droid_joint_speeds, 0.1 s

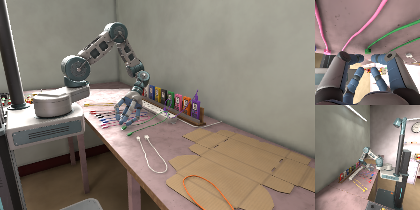R joints -39 40 45 116 46 56 73, 349 -52 47, -66 -39 -64, -3 -84 54, 33, tips 0 -26 158, 26 0 157, 0 26 158, -26 0 157. Torso joints 579. Base. Camera -41 -921 416, 54 79 -30, 83 -56 1

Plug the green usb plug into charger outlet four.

[0.00, 0.01, 0.10, -0.04, -0.06, -0.05, 0.06, 0.79, 0.000, 0.000, 0.000, 0.000, 0.000, 0.000, 0.000, 0.000, 0.000, 0.000, 0.000, 0.000, 0.000, 0.000, 0.000, 0.00]
